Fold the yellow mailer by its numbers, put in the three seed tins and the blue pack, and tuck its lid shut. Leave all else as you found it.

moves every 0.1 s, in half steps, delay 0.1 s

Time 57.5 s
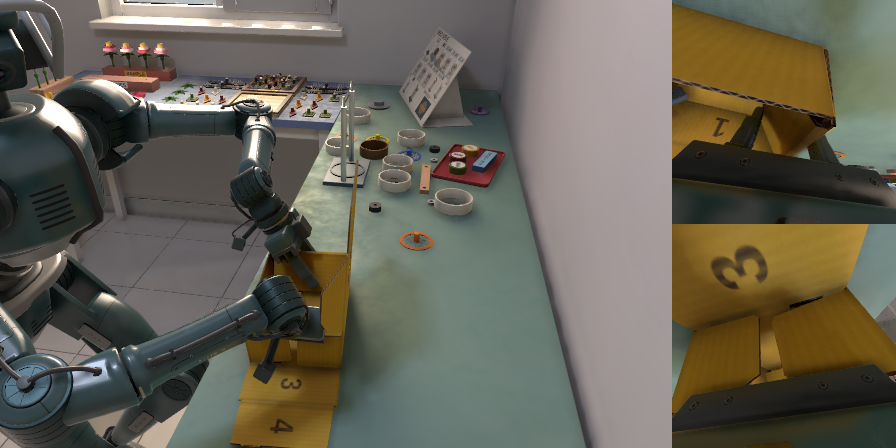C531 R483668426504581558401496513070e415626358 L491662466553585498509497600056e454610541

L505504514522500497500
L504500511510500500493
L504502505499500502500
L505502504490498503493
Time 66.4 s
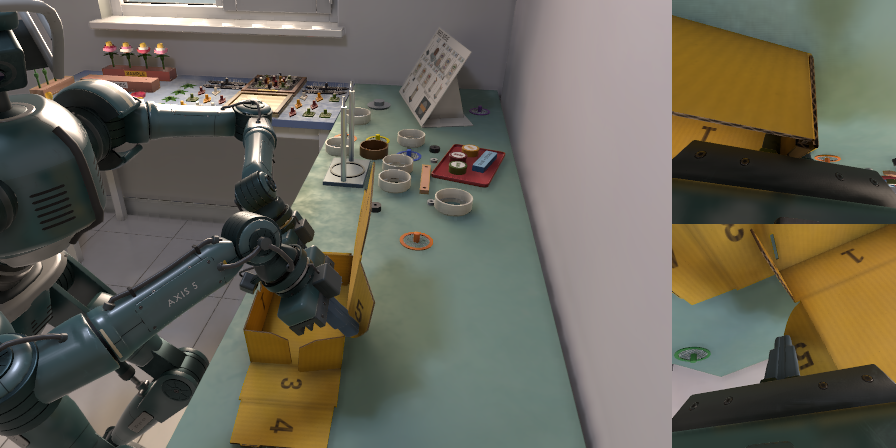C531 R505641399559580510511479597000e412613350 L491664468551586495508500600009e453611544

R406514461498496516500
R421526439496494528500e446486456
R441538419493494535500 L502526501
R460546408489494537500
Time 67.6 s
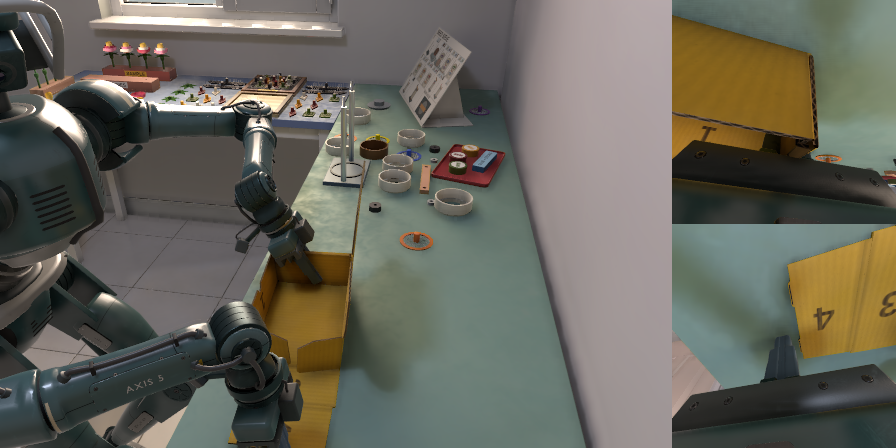C531 R481668366517598498510500600000e402616342 L491664468551586495509500600009e452611544

R503514500
hold
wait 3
R498510506
R492506514
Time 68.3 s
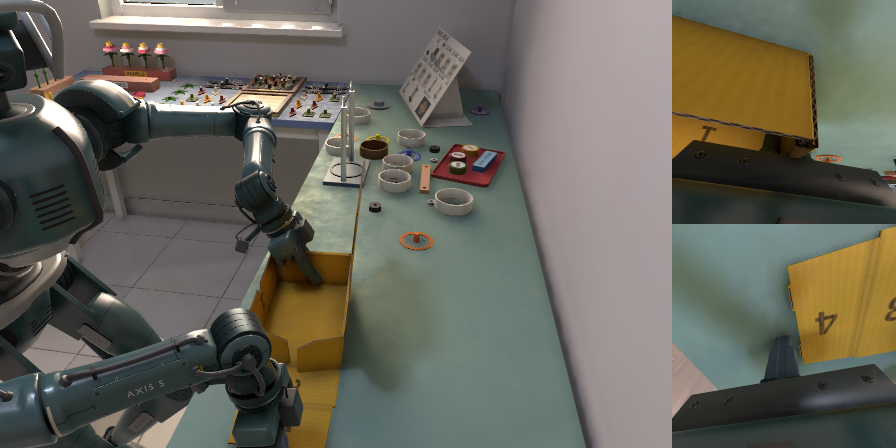C531 R481670366517598498510500600000e402617342 L491664468551586495509500600009e452611544

R493506522
R499506524504500501500
R501502518521500499500
R502498514541500496500e474506485
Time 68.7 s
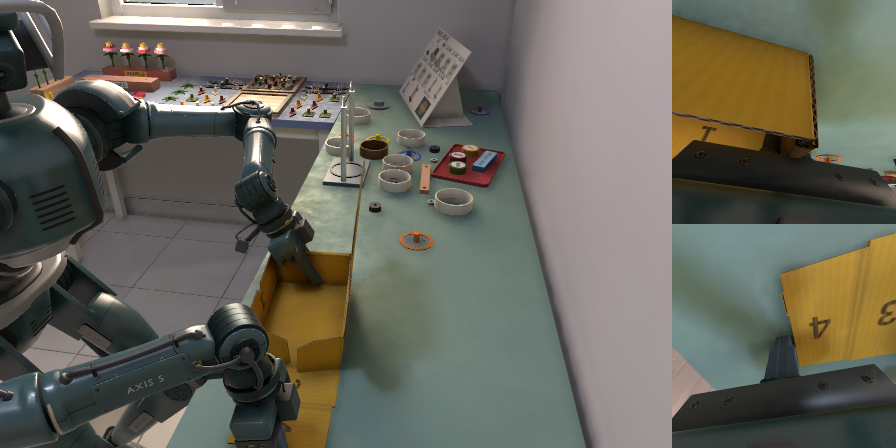C531 R480670370518598500510498599000e401617341 L491664468551586495509500600009e452611544

R501492508558500494500e465508480
R501482511569500492500
R502474514575506492500
R504474518575512497500
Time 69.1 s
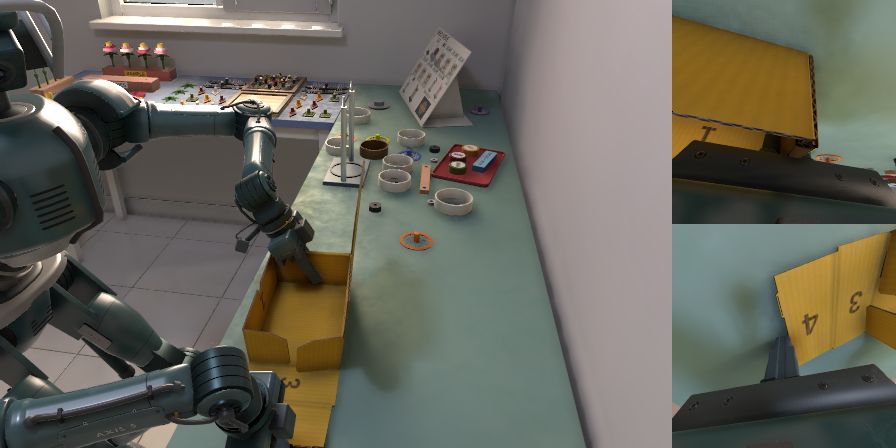C531 R480667370523588542511455588000e393621338 L491664468551586495509500600009e452611544

R504482528564510502500
R504492541549506502500
R505504549529504502500
R507506546510502497500
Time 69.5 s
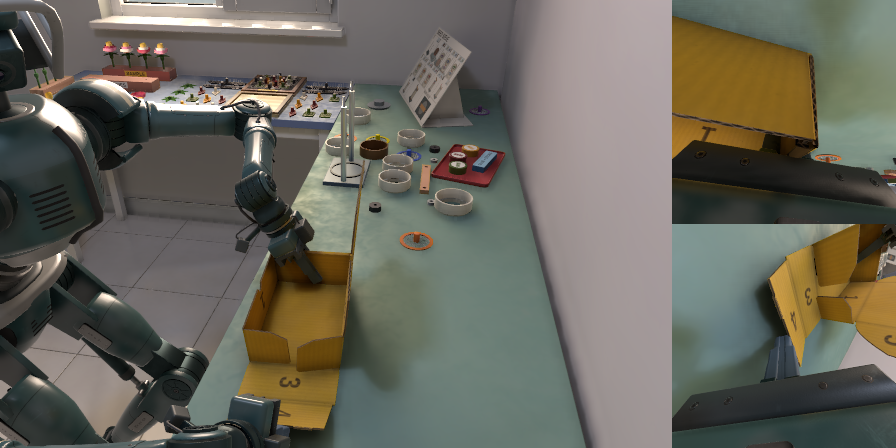C531 R481664376528563572517423561000e391627339 L491664469551586495510500600009e452611544

R505480526494500485500
R502456517484500475500
R504436528475506476500
R506426545472512484510e489456481
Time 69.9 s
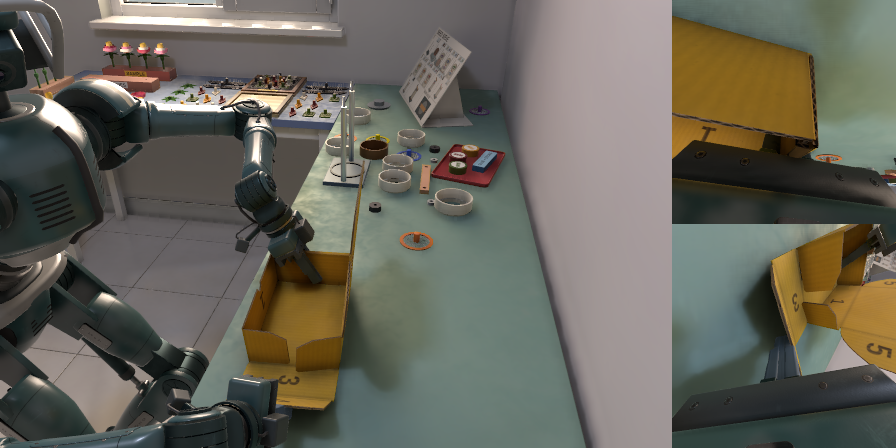C531 R481658381536564568509425566000e387624336 L491664469551586495510500599009e452611544

R508432559473512486509
R507446563476510489522
R508458562481510488500
R508470562486510489528
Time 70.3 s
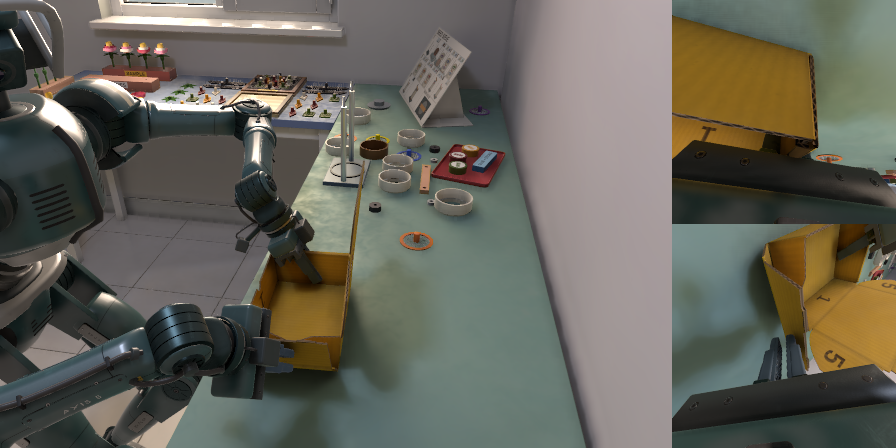C531 R483644393547572551508439579017e391617336 L491664468551586495510500599009e452611544

R508482559487508490500
R507494556489506494524
R506508548491504495500
R506520538492504494520
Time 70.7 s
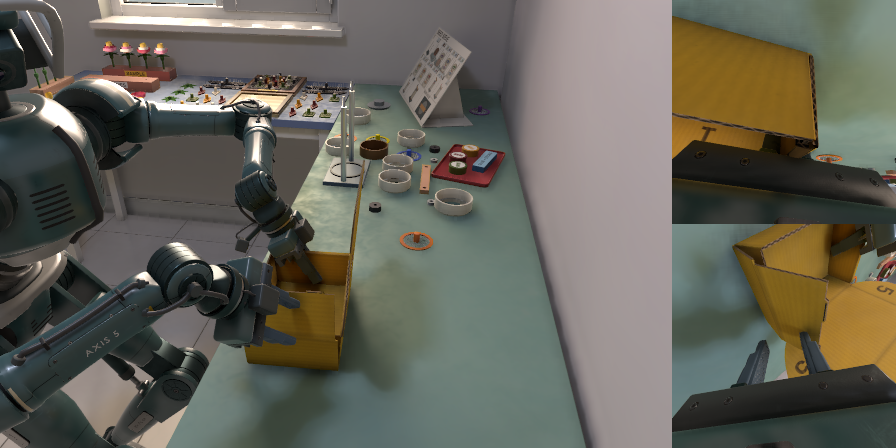C531 R484640405554573542509445583048e396617338 L491664468551586495510500599009e452611544

R507532530494502495500
R505540529494500498519
R505542524494500501500
R504542521496500502510
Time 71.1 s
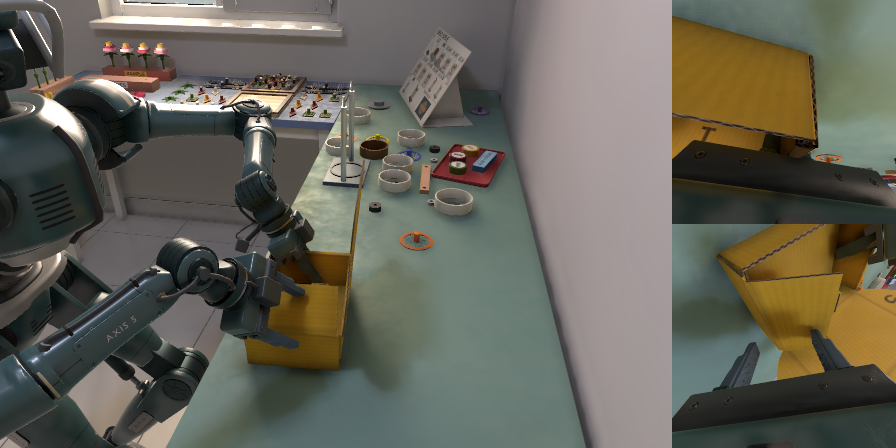C531 R485646412557573537509450586077e400620342 L491664469551586495510500600009e452611544

R505538516490500503500
R505534516483500502490
R504534511475500503500e530494520
R502534501472500504489
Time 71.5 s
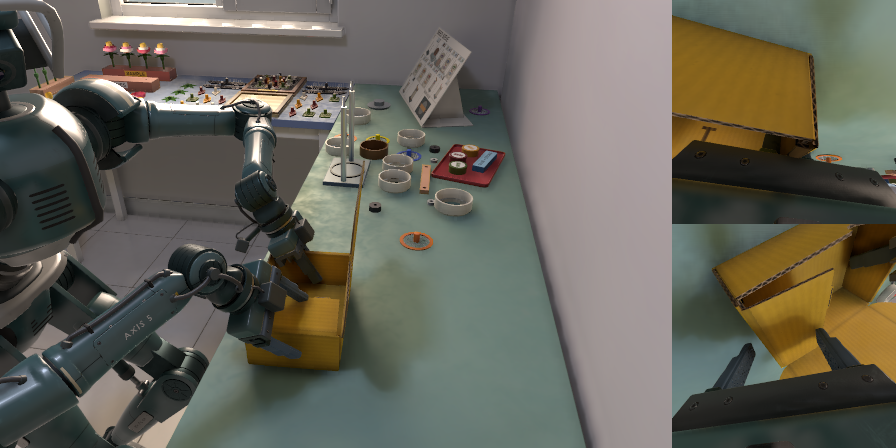C531 R485654417557577529509459591077e406622346 L491664468551586495510500600009e452611544

R501520498482500504500
hold
hold
R504504498
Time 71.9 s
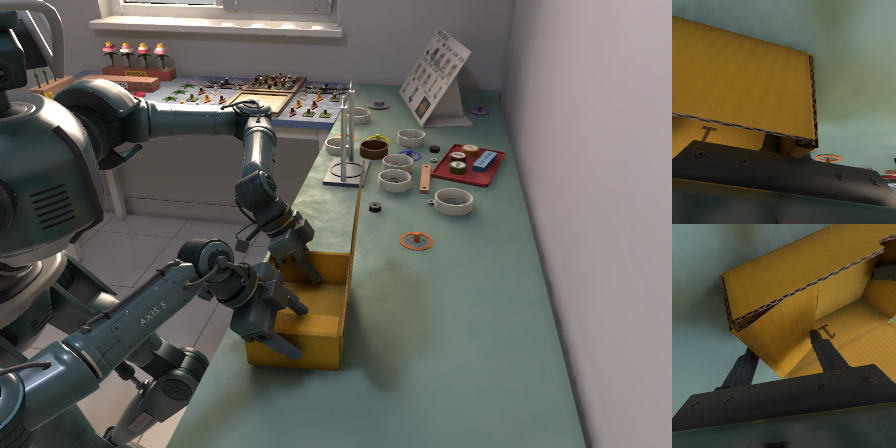C531 R485658417555581521510469595070e408621348 L491664468551586495510500600009e452611544

hold
hold
hold
R504514498486500502500
R504524495473502502493
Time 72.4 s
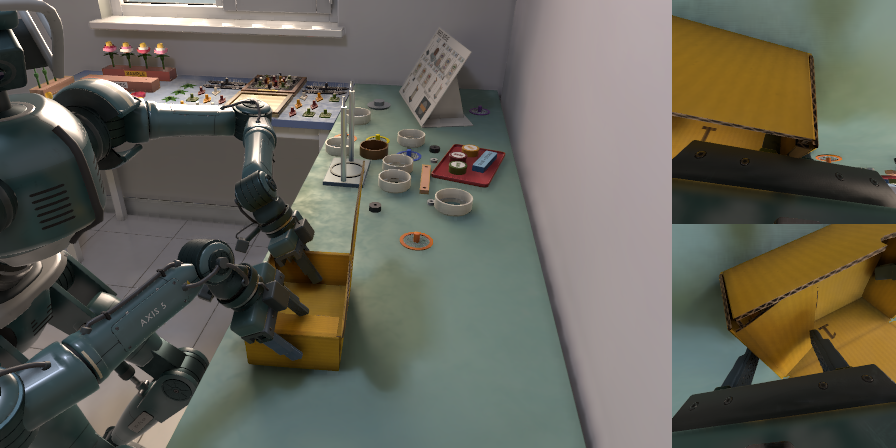C531 R485658416555581520510470595070e409621349 L491664468551586495510500600009e452611544

R503526492470502502500
R501526488469500504493
R501526486466500504493
R501524483464500505493
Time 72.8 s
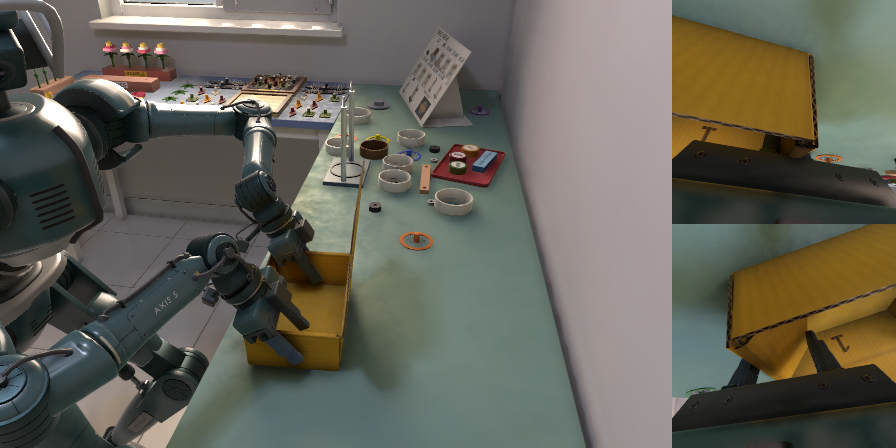C531 R485663415553585500510493599056e414620354 L491664468551586495510500600009e452611544

R501516483469500504493
R501506486478502503493
R501502488490502503493
R503500492500500500493
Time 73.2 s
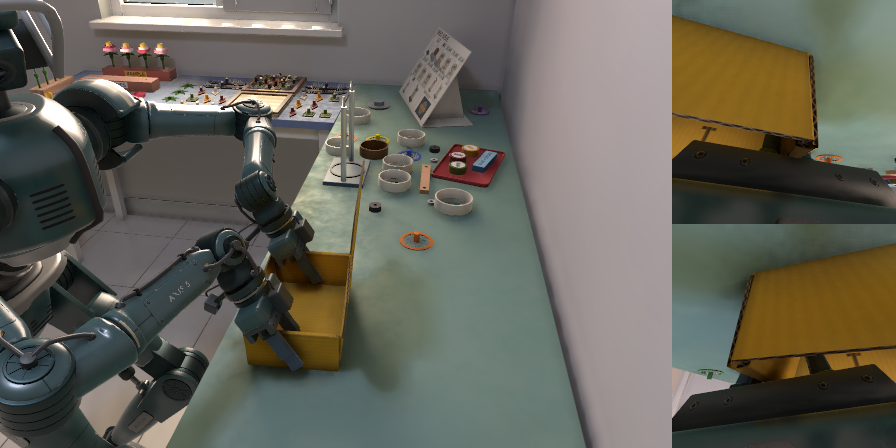C531 R485665412552584484510512599045e417619357 L491664468551586495510500600009e452611544

R502500494508500499500
R502500494514500498493
R502500494514500498500
R503502492511502499493
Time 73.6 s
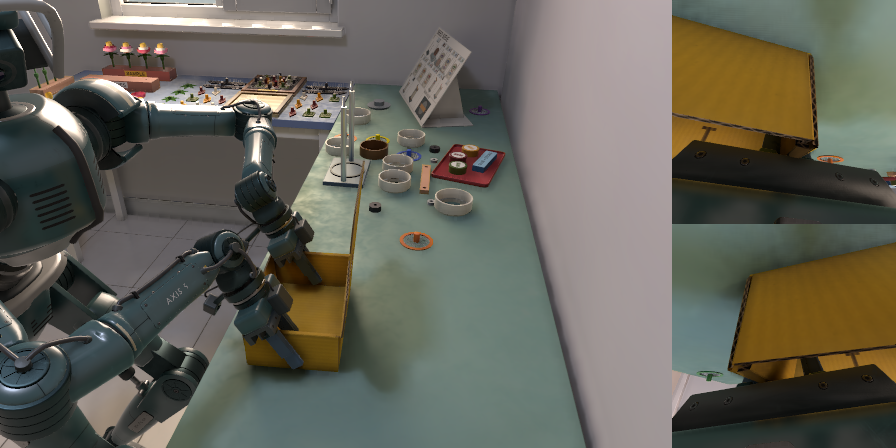C531 R485665411552585490510506599032e415620354 L491664468551586494510501599009e452611544

R504504495507502500500e493496490
R504508495506500499493
R502504497506500499500
R502502501506500499493 L504526505501500496500
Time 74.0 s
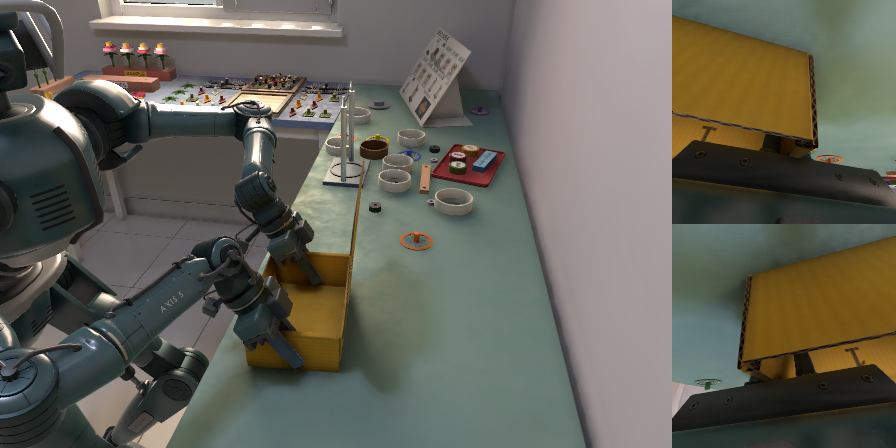C531 R485666411552585496510499599019e413620352 L491664468551586495510500600009e453611544

R503502502506500499500
R502502507507498498494 L504526505
hold
R501502508502498497496
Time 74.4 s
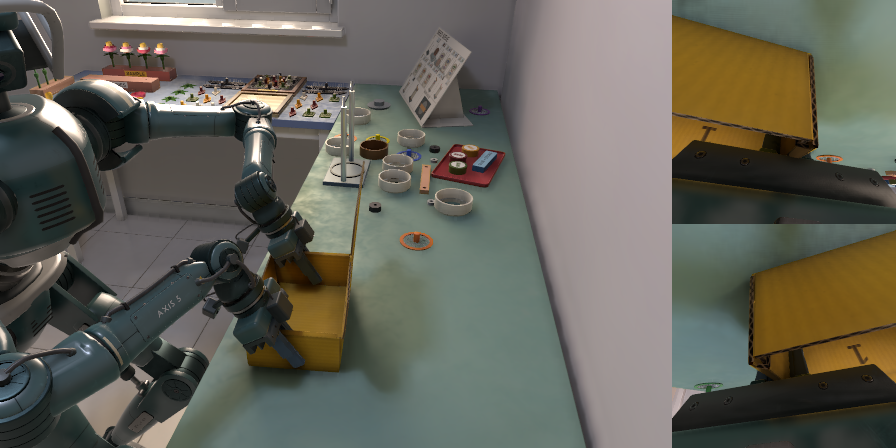C531 R485666410552585497511496599011e413620352 L491664468551586495509500600009e453611544

hold
R503502510504498498497
R503502510507498498497
R503502510507498498497
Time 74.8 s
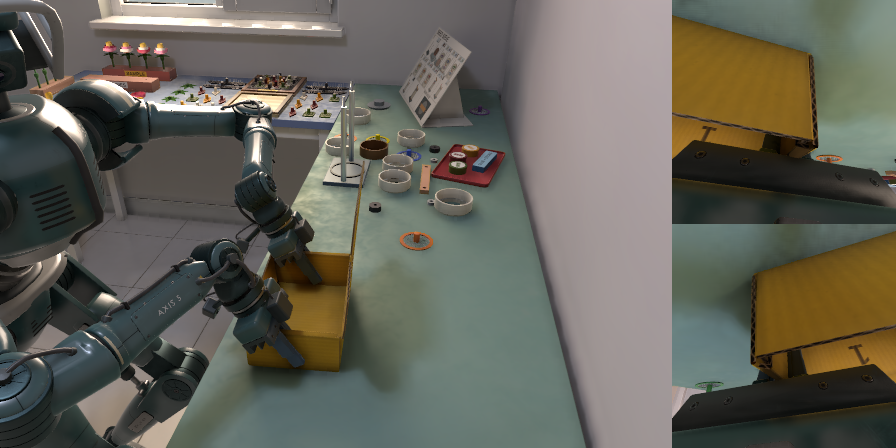C531 R485666410552585496511498599009e413620352 L491664468551586495510500600009e452611544

R503502510507498498497
R503504510
R502512507502498497500
R502520504498498499497
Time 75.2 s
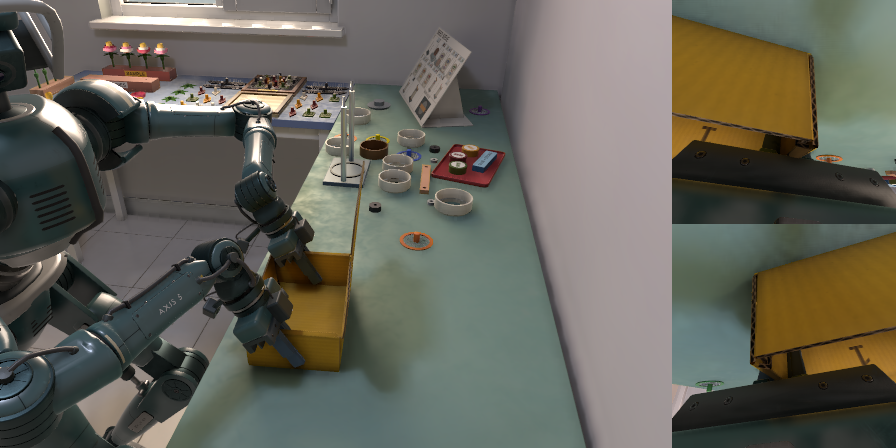C531 R485666410552585495511499599009e414620353 L491664468551586495510500600009e452611544

R502528504
R502534504
R502538504501500498500
R502540504501500498505
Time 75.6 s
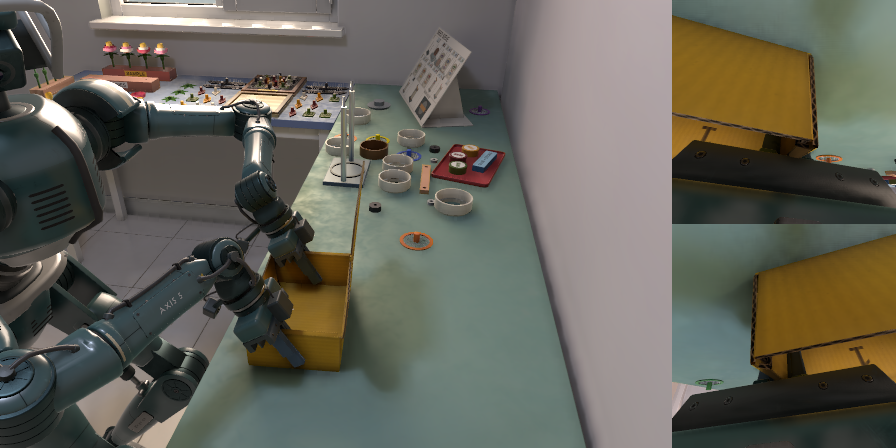C531 R485666410552585494511500599009e414620353 L491664468551586495510500600009e453611544

R502542504
hold
R502534501
hold
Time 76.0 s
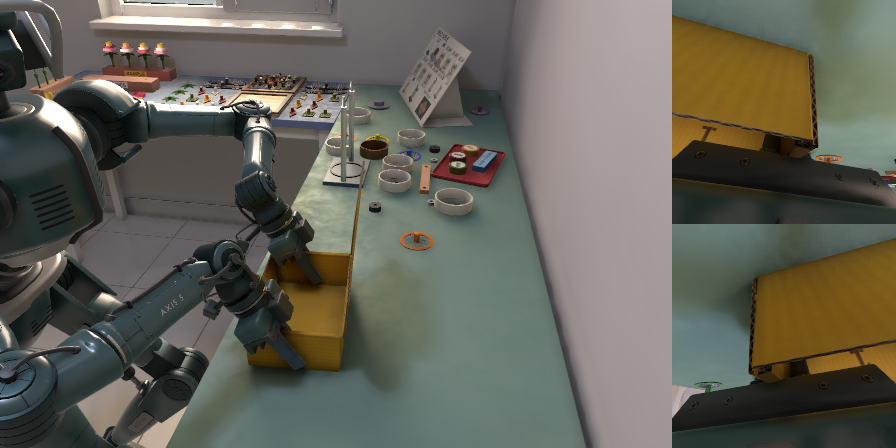C531 R485667411551586495511500599014e414620353 L491664468551586495510500600009e452611544

hold
hold
hold
R501518498498500496495 L504514501501502496497
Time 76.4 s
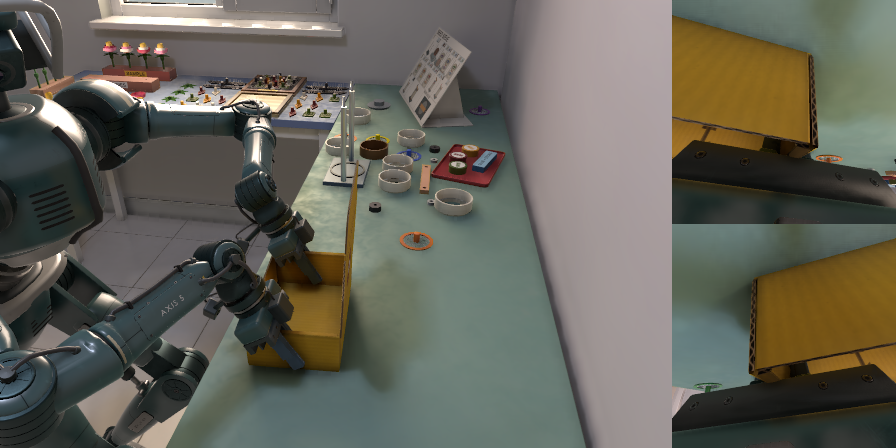C531 R485667411550586495511500599014e414620353 L491664468551586495510500600009e452611544

R502504497 L506500499
R502492501499500492497 L506490499
R502482507 L505480504
R502480524499500494497 L504480521500502497500
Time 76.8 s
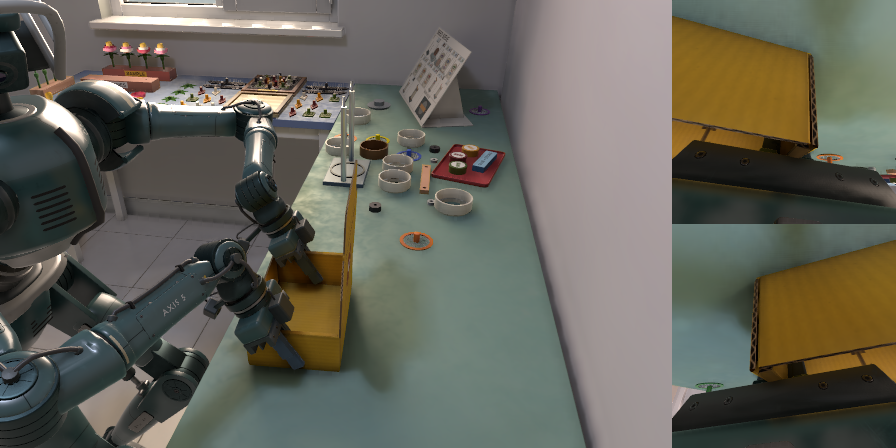C531 R485667410550586494511500599009e414620353 L492663468551586495510500599009e453611544

R503488542500500497497 L505488542
R502496560500500497500e532498540 L508496559499504502500
R501498571500502497500e538498549 L509500570
R501502581 L509502580499504502500
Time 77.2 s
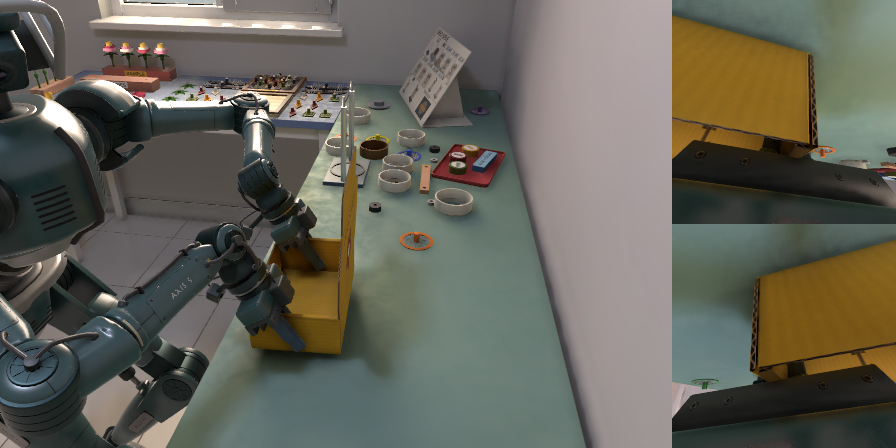C531 R485663421551586493513500599009e421620362 L493660478553585493513500599009e447608556

R501502587500500497500 L511502584
R501502587500502497500 L510500586500504503500
R501502587 L510502586
R502502582500500497500e528496572 L511502581499502502500
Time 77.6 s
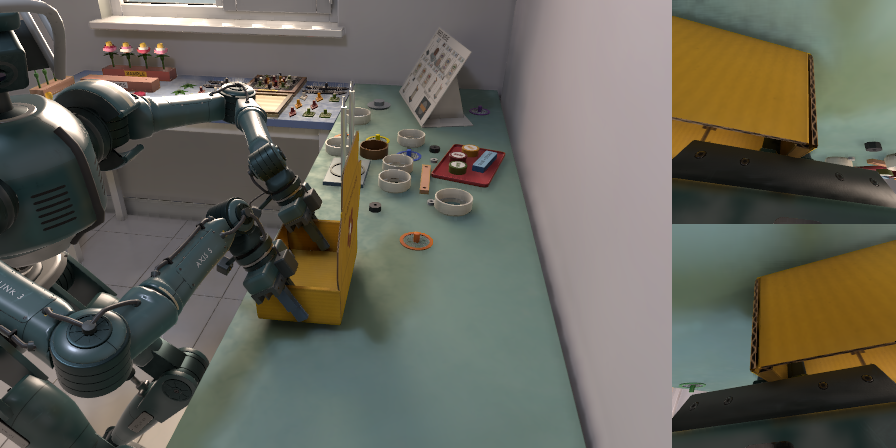C531 R485663437551585492516500599009e427621374 L495660495553585492516500599009e439607568

R501502577500500497500e522498570 L510502576
R500506566e515502559 L508504565500502503500
R500512553501500498500 L507510553
R501518531 L504516531
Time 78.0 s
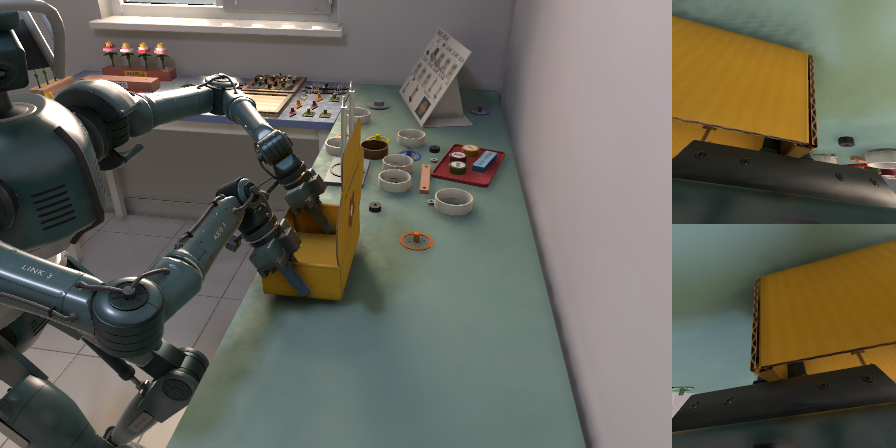C531 R486664456551585490519500598009e433621392 L497661512553584490519500598009e426606580

R500522510 L501520511
R500516500 L500516500
R498510499498496499511 L501510498500498503511
R500510500 L501508498
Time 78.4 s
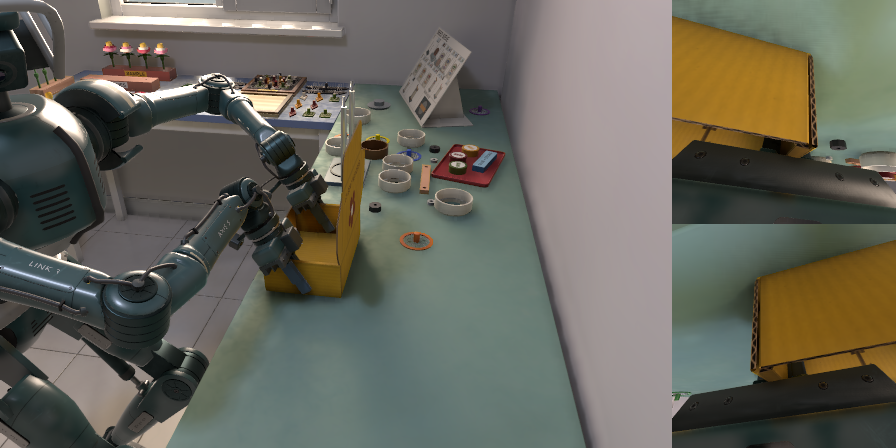C531 R486666458551585490519500598009e433622394 L497663515553585490519500598009e425606580

R500506500500498497539 L501504498500498500539
R500492500 L501490498
R497470500 L500468497
R484430501 L487434500500500500500
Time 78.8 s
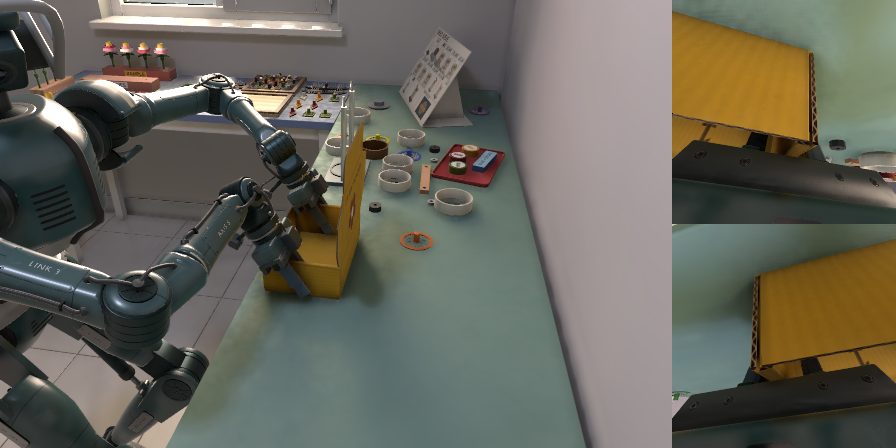C531 R486665458551585490518500598042e433621393 L497662515552585490518500598042e425606580

R465404493e508454486 L474410505500500503500
R444414467500500503500 L464402510501500508500
R432440438501500506500e491462433 L459406514504500518500
R427468418501500506500e479450406 L453412519507498530500e504466495
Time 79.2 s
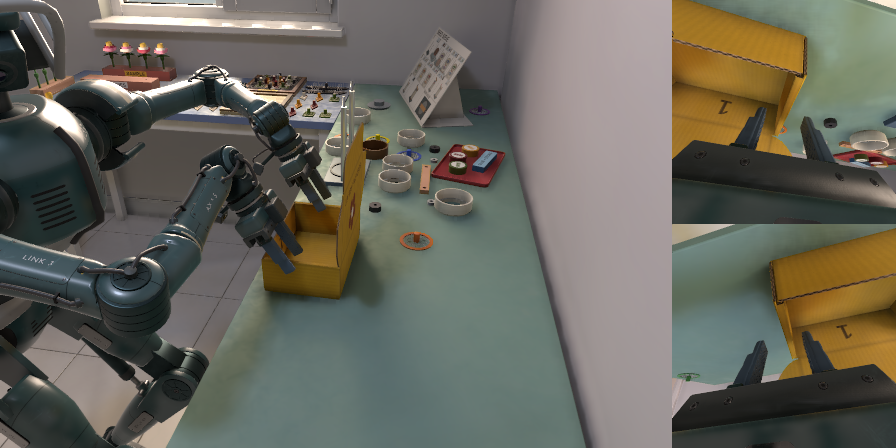C531 R477647454551586491518500598050e433612385 L491642517548587491518500598050e422600582

R422486407501500506500e469436396 L447418520508500536500e512464491
R420494403500500507500e456452396 L463450512505502524500e509478492
R422496402500502510500e447478401 L486484505503500510500e506494495
R423496403500502510500e434496402 Le502494497
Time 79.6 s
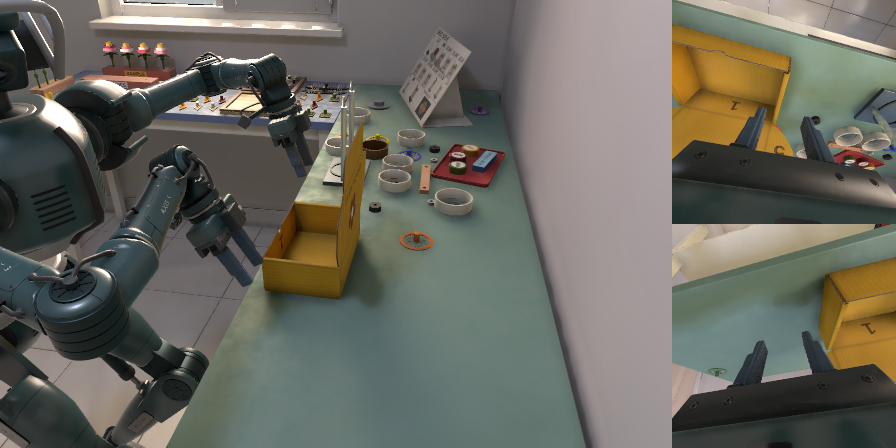C531 R460643434548587491518500598050e424603362 L482629520531595494519500598050e423595581

R422496405501500508500e425498404
R420494403501500508500
R425494410501502508500
R454498445
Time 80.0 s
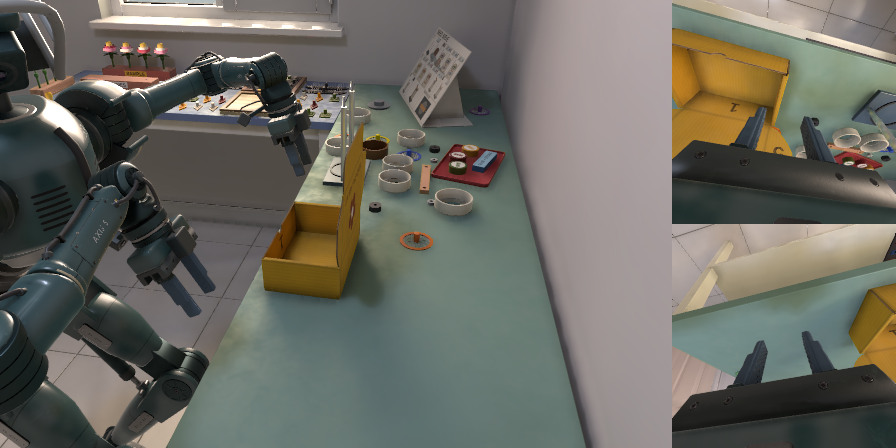C531 R445641416544590492518500598050e411602347 L482629520530595495518500598050e424595581

R485502481
hold
hold
hold
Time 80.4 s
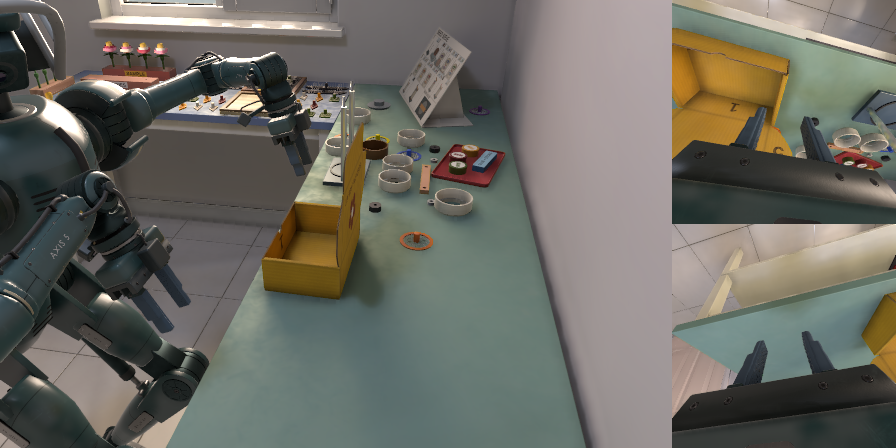C531 R439641409541591492518500598050e403602340 L482629520530595495518500598050e424595581

hold
hold
R499498502
L499498502
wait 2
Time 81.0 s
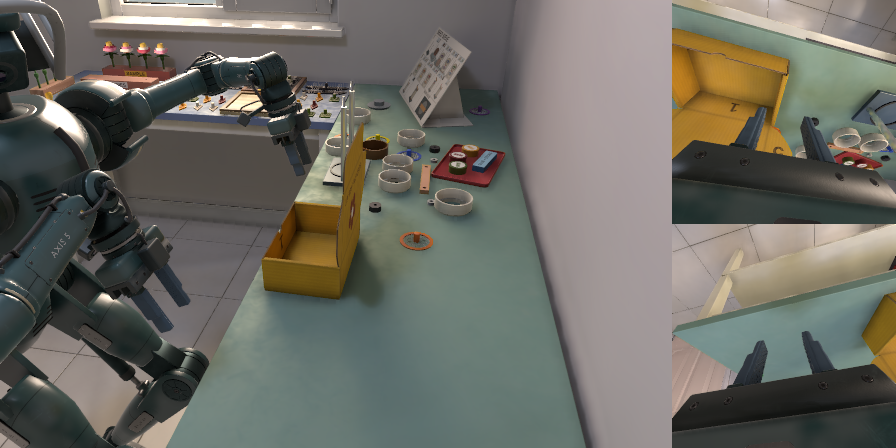C531 R439640409541591492519500598050e403602341 L482628520530595495518500598050e424595581

hold
R498498499 L500498500
R498488499e500486500 L500490500e500490500
R500476500e500474500 L500476500e500476500
R500466500e502466501 L500466500e502466501
R500458500e502460501 L500456500e502460501
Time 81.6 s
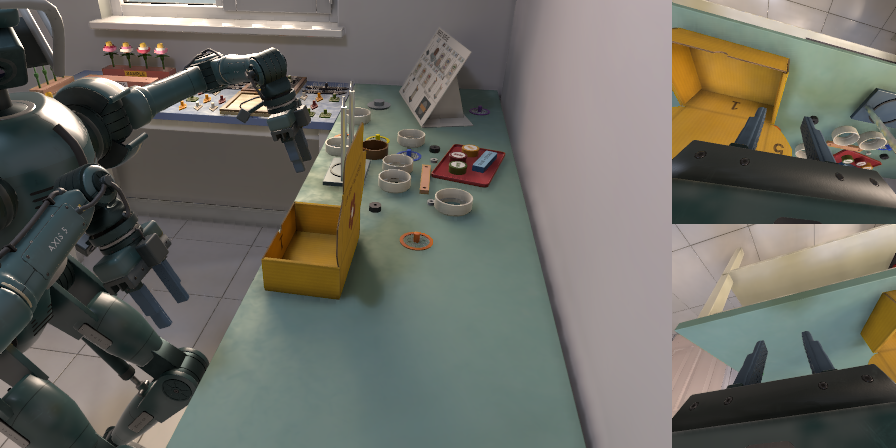C531 R439636409541591492519500598050e403597341 L482625520530595495518500598050e424590581

R500452500e502454501 L500452500e501456498
R500458500e502460501 L500458500e501462498
R500466500e502466501 L500466500e500468500
R500468500e500468500 L500468500e500468500
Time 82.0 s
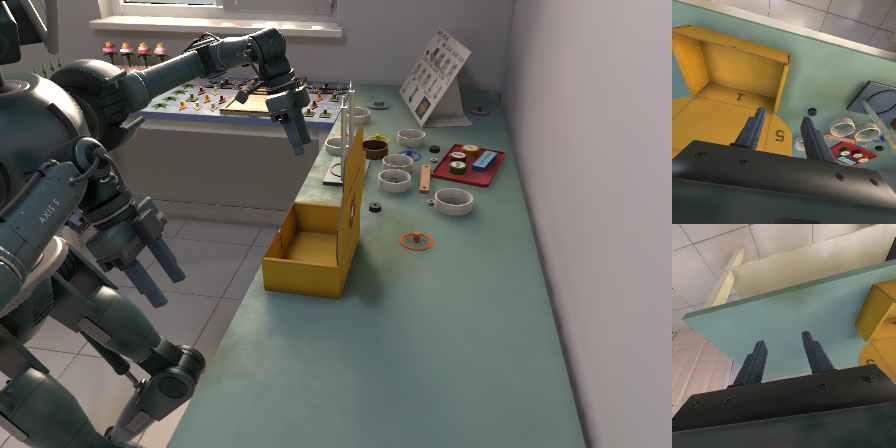C531 R439627409541591492519500598050e403588341 L482615520530595495518500598050e424582581

R500468500e500466500 L500468500e500468500
R500470500e500468500 L500470500e500468500
R500468500e500468500 L500468500e500466500
R500464500e502464501 L500464500e500464500
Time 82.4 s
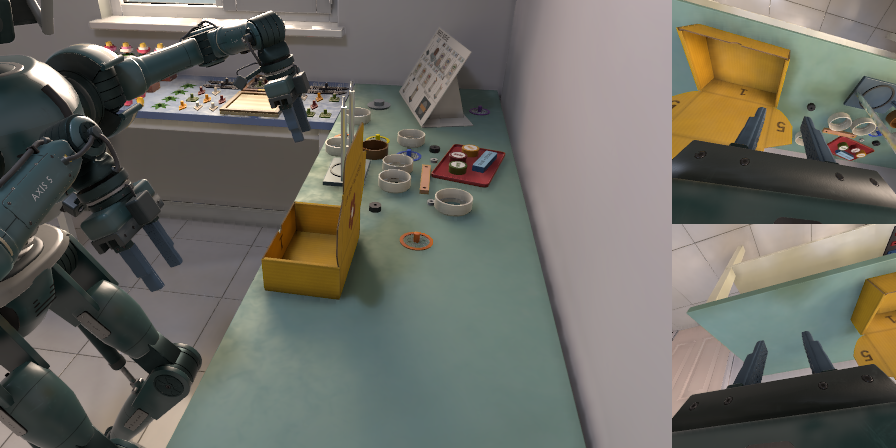C531 R439620409541591492519500598050e403581341 L482608520530595495518500598050e424575581

R500462500e502462501 L500462500e500462500
R500462500e500462500 L500462500e500462500
R500462500e500462500 L500462500e500462500
R500464500e500462500 L500462500e500462500
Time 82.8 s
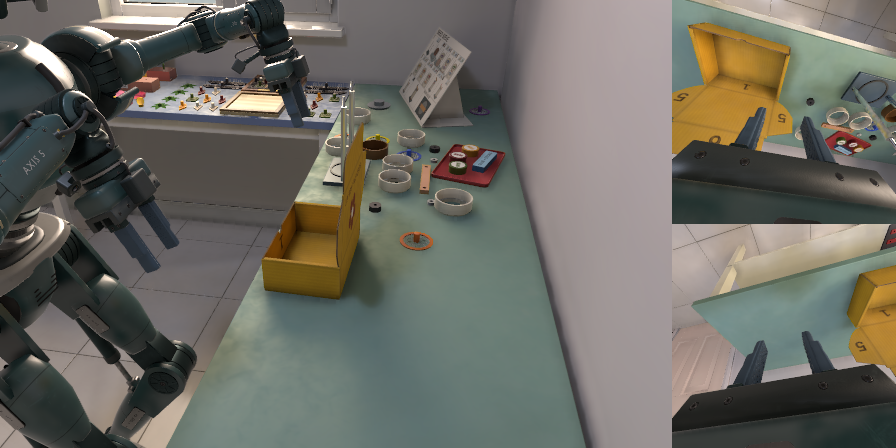C531 R439612409541591492519500598050e403575341 L482600520530595495518500598050e424568581

R500462500e500462500 L500462500e500462500
R500464500e500462500 L500464500e500462500
R500462500e500460500 L500462500e500460500
R500464500e500462500 L500464500e499460502
